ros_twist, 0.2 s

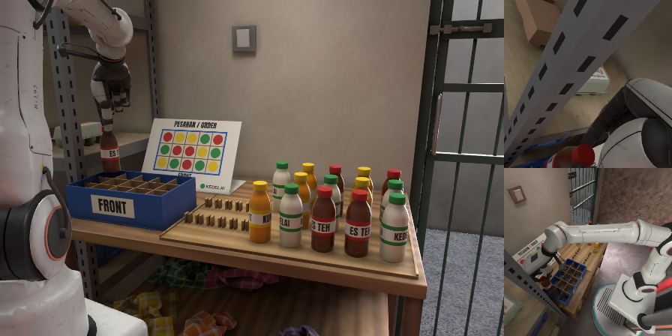R 556 371 231, 0 0 -100, 58 81 0, 13, tips 22 42 176, 22 89 177, 9 64 89, -14 61 80, -31 59 73. Camera -200 -496 379, 86 45 -25, 46 -89 0

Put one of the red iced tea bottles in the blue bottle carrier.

twist: {linear: {x: 0.001, y: 0.001, z: -0.122}, angular: {x: -0.05, y: -0.02, z: 0.00}}
gripper: {position: 0.000}
thumb: {thumb_x: 0.000, thumb_y: 0.000, thumb_z: 0.000}
index: {index_x: 0.000, index_y: 0.000, index_z: 0.000}
middle: {middle_x: 0.000, middle_y: 0.000, middle_z: 0.000}
ring: {ring_x: 0.000, ring_y: 0.000, ring_z: 0.000}
little: {little_x: 0.000, little_y: 0.000, little_z: 0.000}
